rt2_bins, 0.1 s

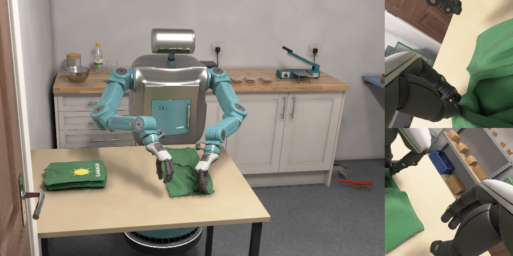R 716 -120 73, 16 2 -99, 89 42 15, 31, tips 15 24 124, 21 70 125, 4 69 126. L 735 34 27, 24 6 -97, -75 65 -15, 0, tips 14 -38 126, 22 -50 126, 4 -47 126. Base. Camera 2232 -377 856, -91 22 -35, 21 98 5

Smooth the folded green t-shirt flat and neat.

0 128 128 128 128 128 128 173 128 128 128 128 128 128 128 128 128 128 128 128 128 128 128 255 128 128 128 128 128 128 128 128 128 128 128 128
